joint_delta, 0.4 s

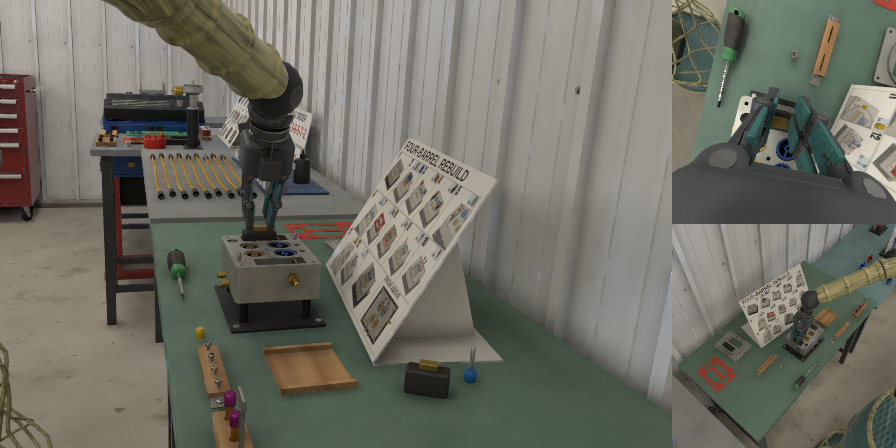R joints 131 51 44 119 -57 -53 -45, 636 -182 143, -2 37 -93, 100 2 -1, 23. Torso joints 587. Base. Camera 447 -1247 413, 29 92 -26, 96 -28 6

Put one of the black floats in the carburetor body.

R478501497502478518505477 B500500500
